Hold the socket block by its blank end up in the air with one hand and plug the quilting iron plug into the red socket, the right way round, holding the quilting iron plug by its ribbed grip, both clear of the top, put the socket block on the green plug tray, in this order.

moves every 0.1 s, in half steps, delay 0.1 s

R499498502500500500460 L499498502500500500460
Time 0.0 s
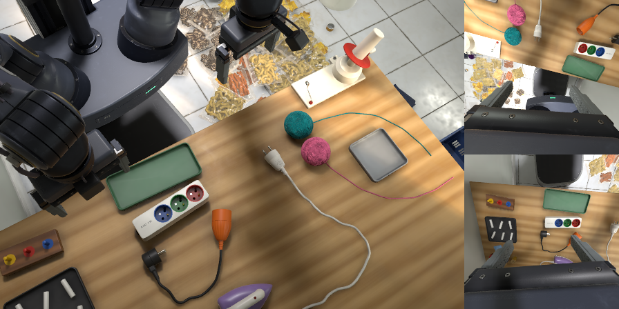C568 R454658293500600500576500565110e388606335 L519656358500600500424500435110e496604433

R501506502504504499460 L505512497501500502460
R503518505509512498460 L513534489507502506460
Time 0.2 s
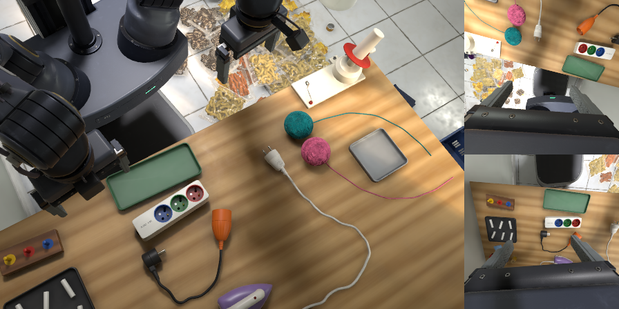C568 R455659294500600502578498563110e389606335 L520658357499600501424500435110e497604432

R503528503513522499500 L524556482511502507500
R505536504519528499500 L532574475514502510500
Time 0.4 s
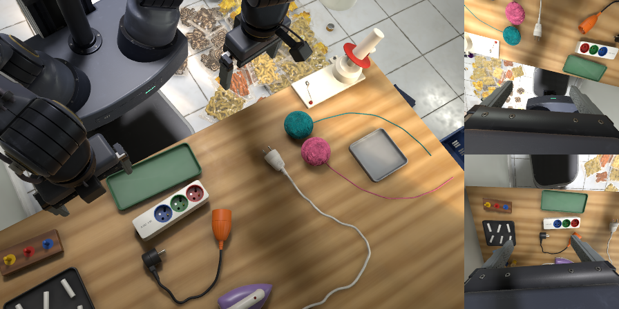C568 R455663294501600508583495555092e390607334 L522665355495600506423500436091e499605427

R507540504521530498466 L536582473515502512460
R509542505522530496500 L539586471515502512470
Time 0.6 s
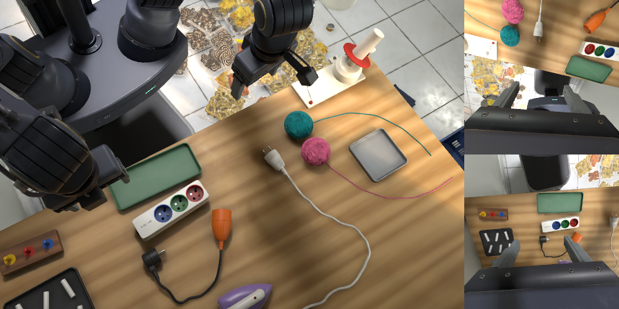C568 R457667294503599516589490545065e391608332 L527675351490599512423500436063e502608419

R509540506522530496500 L539584471515504512500
R509540506521530498500 L539584471515504512500
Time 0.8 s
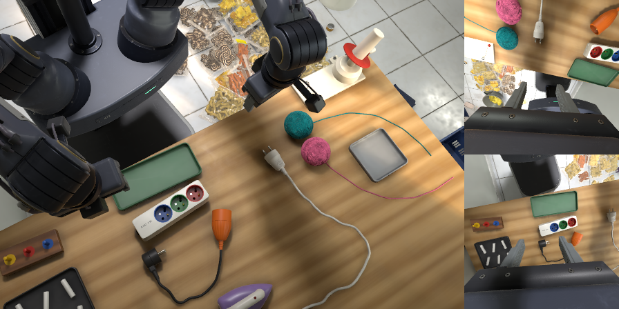C568 R458672295507597524593485533065e392609330 L531684348486597519422500438054e507612410

R509542505521532498500 L539586471515502512500
R512540503519532497500 L536584473515502512500
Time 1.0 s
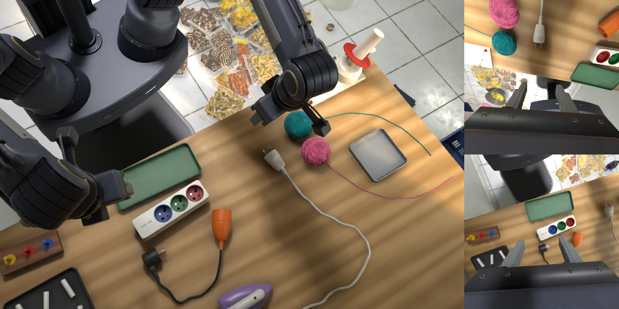C568 R459677295511595530596482520065e393610328 L536693344481595525421500438054e511618401

R509540505521530498500 L536584473515504512500
R511540505522530496500 L539586471515504512500
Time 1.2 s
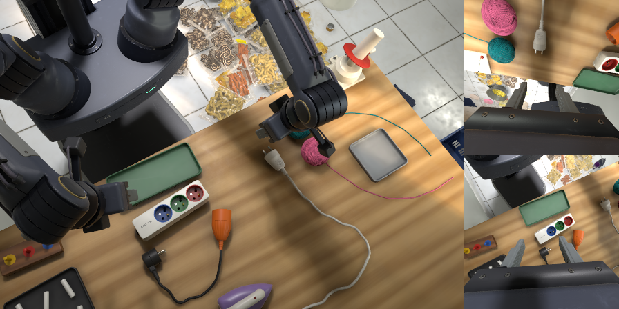C568 R460680295514593535598481511065e393611326 L539700342478593529421500439054e516627392

R512540503522532496500 L539584471516502511500
R509540505521532498500 L536582473516502511500
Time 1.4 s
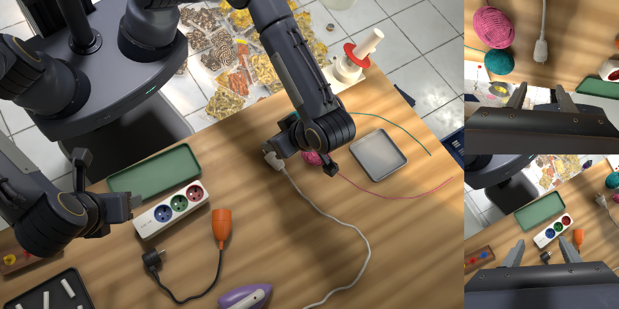C568 R461685295520589540598479497065e394612324 L543710339474590535420500440054e520638384

R510540503521530498500 L526572480512502509500
R512540503521530498500 L515558490
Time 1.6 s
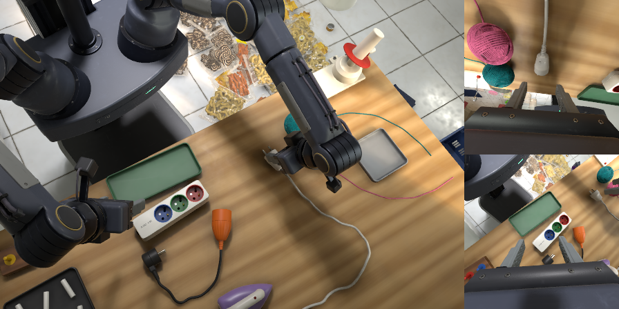C568 R462690295526585545596479484065e394613322 L546718336470587540420500440054e522650377

R512538503519530497500 L505532495502502501500
R510538503519532497500 L502512501
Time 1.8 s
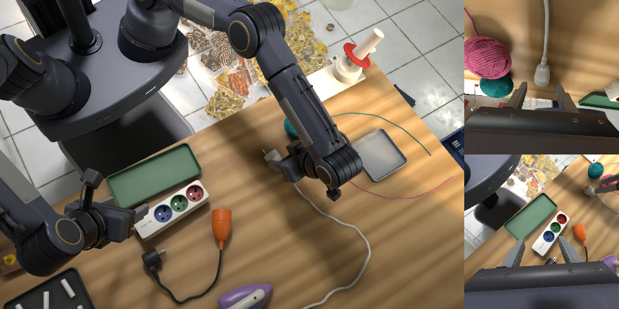C568 R464694296532582548594480471065e395615320 L547722335470586541419500441054e523654375

R510538501522532496500 L499502502
R512540501522530496500
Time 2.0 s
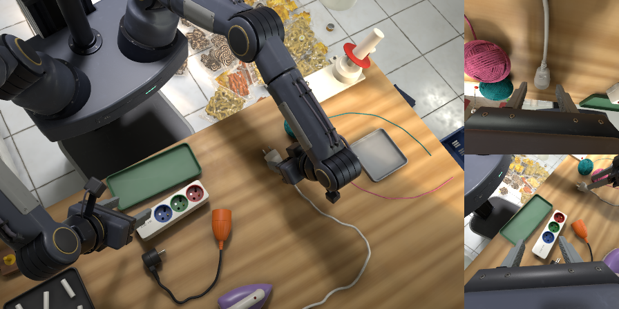C568 R465698296539577550589482459065e395616317 L547723335470586541419500441054e523654375

R513540499521530498500
R512538501521530498500
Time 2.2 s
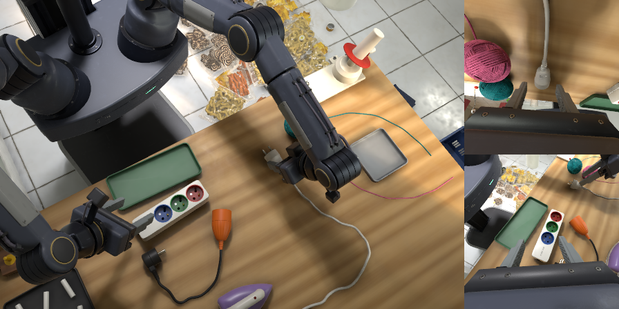C568 R467703295546572552584485448065e395618315 L547723335470586541419500441054e523654375

R512540501521532498500
R511540499519532497500
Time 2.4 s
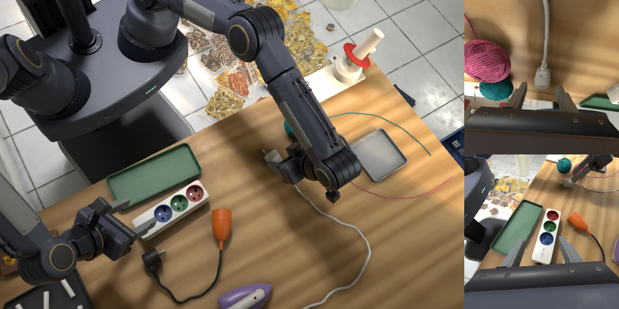C568 R468707295552568552577489437065e395621312 L547723335470586541419500441054e523654375

R511542499519532497500
R511542499519530497500
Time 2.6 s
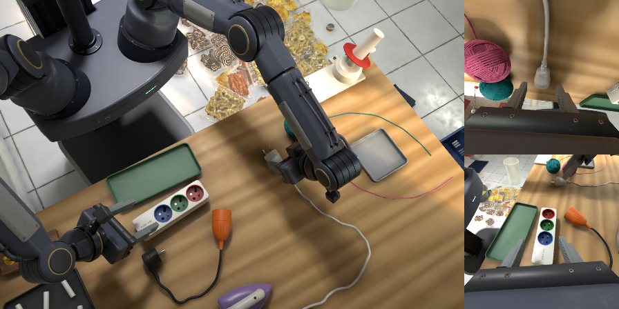C568 R469713295561562550566495425065e395623310 L547723335470586541419500441054e523654375

R508540500518524496500
R506540500513516497500
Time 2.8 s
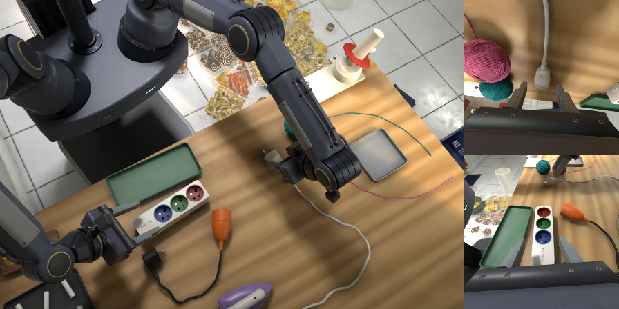C568 R470717295565559548561498421065e395626307 L547723335470586541419500441054e523654375

R504528501504508499500
hold
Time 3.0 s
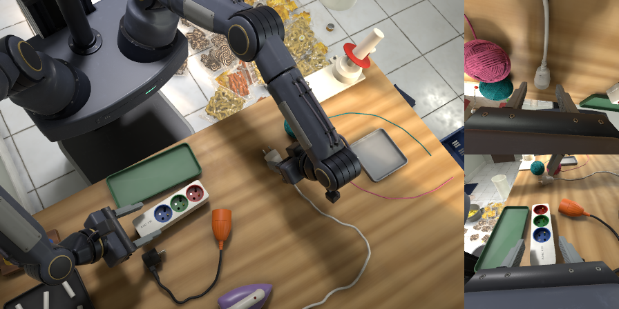C568 R471721294567557548558500419065e395628305 L547723335470586541419500441054e523654375

hold
R499498502500500500500
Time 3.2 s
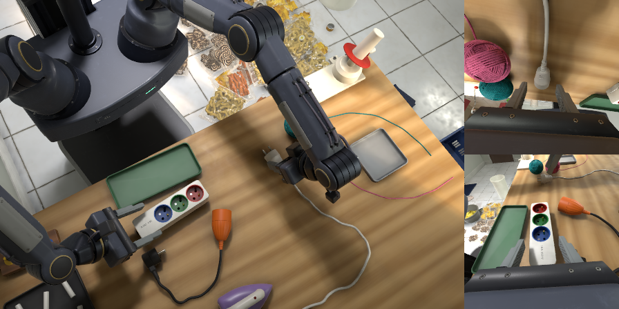C568 R471721294567557547558500418065e395628305 L547723335470586541419500441054e523654375

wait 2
L499498504
R499496504
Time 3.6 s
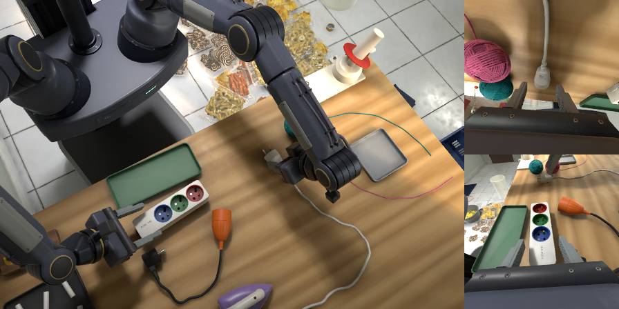C568 R471721294567557547558500418065e395628305 L547723335470586541419500441054e523654375

hold
R499498502
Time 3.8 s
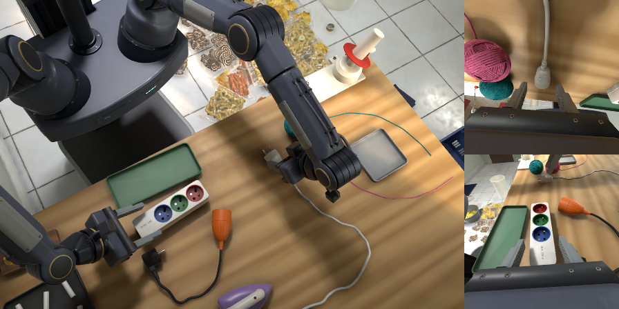C568 R471720295567557547558500418065e395628305 L547723335470586541419500441054e523654375

L499498502
R499504502 L499502502
R499518502 L498514501
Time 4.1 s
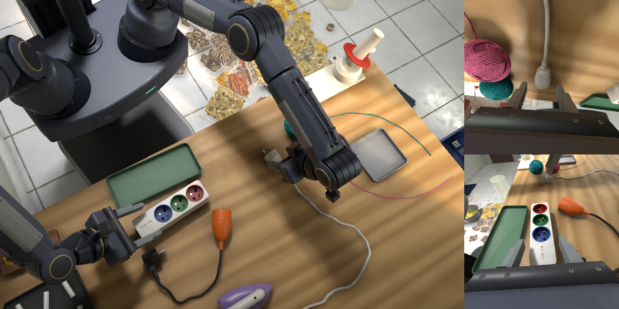C568 R471721295567557547558500418065e395628304 L547723335470586541419500441054e523654375

R499532502 L498528501498498499500
R499540502 L498536501
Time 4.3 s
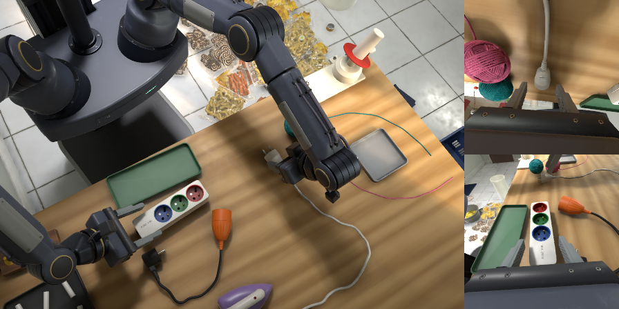C568 R471724295567557547558500418065e396630303 L547726335470586541419500441054e523655375

R499542502 L497538503
R499534502 L497530503
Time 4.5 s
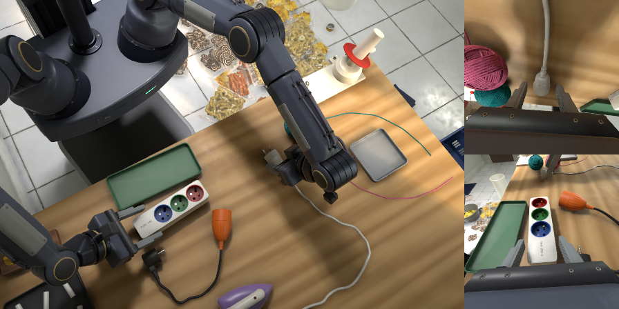C568 R471728295567557548558500419065e397633300 L547729335470586540420500440054e524656375

R499524502 L499522502
R499512502
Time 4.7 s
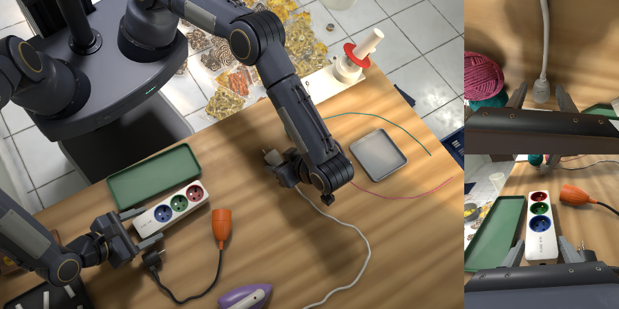C568 R471732295567557548558500419065e397635299 L547733335470586541420500441054e524658375

hold
R499498502500500500460 L499498502500500500460
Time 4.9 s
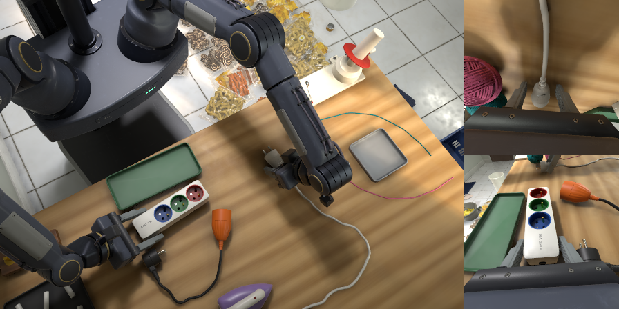C568 R471733295567557547558500418065e398636299 L547733335470586541420500441054e524658375

R499498502500500500460 L499498502500500500460
R499498502500500500460 L499498502500500500460
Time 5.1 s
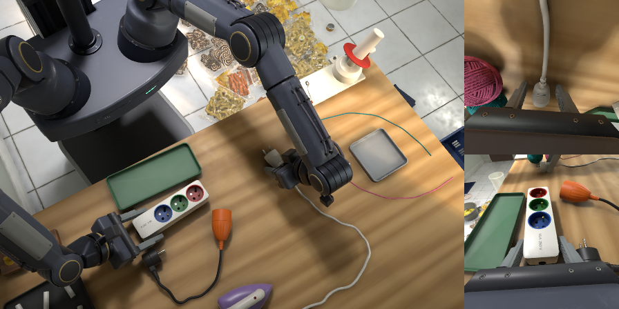C568 R471733295567557548558500418064e398636299 L547733335470586541420500441054e524658374

R499498502500500500460 L499498502500500500460
R499498502500500500490 L499500504500500500464
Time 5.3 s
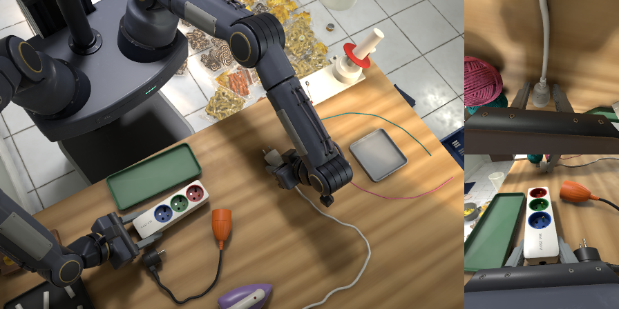C568 R471733295567557548558500418054e398636299 L547733335470586541420500441032e524658374

R499498502500500500490
R499498502500500500490
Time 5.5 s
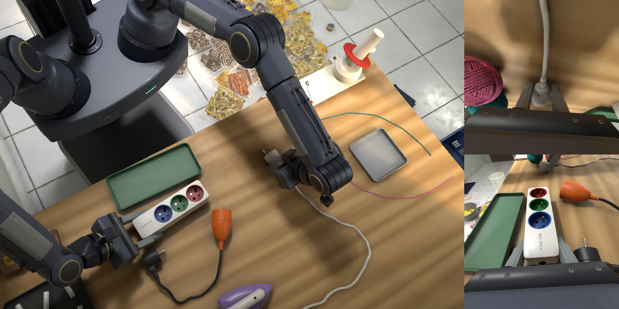C568 R471733295567557548558500418054e398636299 L547733335470586541420500441032e524658374

L499500502
hold
hold
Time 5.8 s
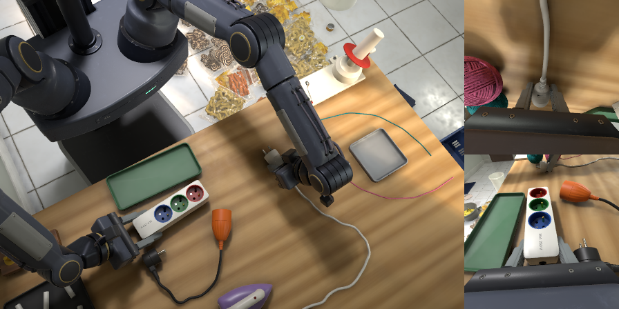C568 R471733295567557548558500418054e398636299 L547733335470586541420500440032e524658374

hold
hold
R499476502 L499472502
